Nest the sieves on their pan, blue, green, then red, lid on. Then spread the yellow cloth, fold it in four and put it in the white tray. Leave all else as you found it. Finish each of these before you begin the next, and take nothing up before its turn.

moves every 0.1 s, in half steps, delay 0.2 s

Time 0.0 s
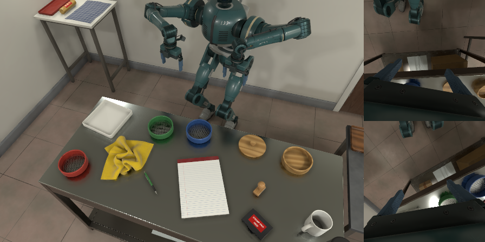C551 R480738538500600500580500440110e452693607 L564745514500600499579499439110e637680528

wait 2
L501500494498500500500
L500500488494500503500
L500500480491498506500
L503498473487498508500
L504496465484498511500e520506511
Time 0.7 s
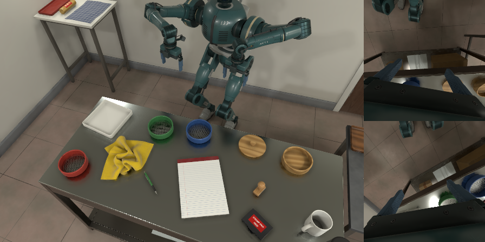C551 R480738538500600500580500440110e452693607 L564745512499600496579499439110e637680528

L502496457480498512500e521504513
L501494451476498512500e524510510
L503490447474500515500e528518511
L502486443471500517500e533520512
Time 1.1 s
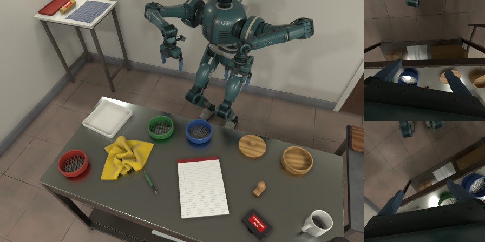C551 R480738538500600500580500440110e452693607 L564745504491598483581497441110e641681530

L502482441469502520500e533526512
L499478439465504520500e533528512
L497474440463504521500e533532512
L494468444461506521500e530536511
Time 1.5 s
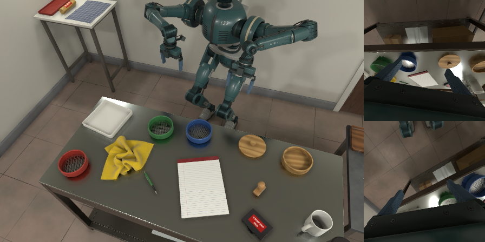C551 R480738538500600500580500440110e452693607 L565741491478590462581495441110e648686532

L489462447459510521500e530542509
L483456452458512524500e528546507
L477452463458516524500e525550506
L471446475455520522500e521556502
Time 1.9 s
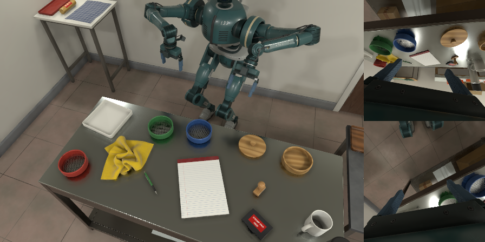C551 R480738538500600500580500440110e452693607 L563733479461569439578490438110e655694535

L463440486451522523500e514556500
L453430498447526524500e509552496
L447412509443532522500e505542495
L446400526439540521500
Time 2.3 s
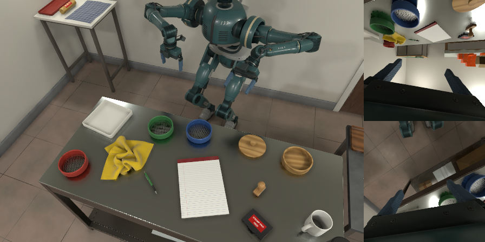C551 R480738538500600500580500440110e452693607 L556721474441537428570480432110e660705535

L447400546436544516500
L449408566433546512500
L452430584432548506500
L458454595433550498500
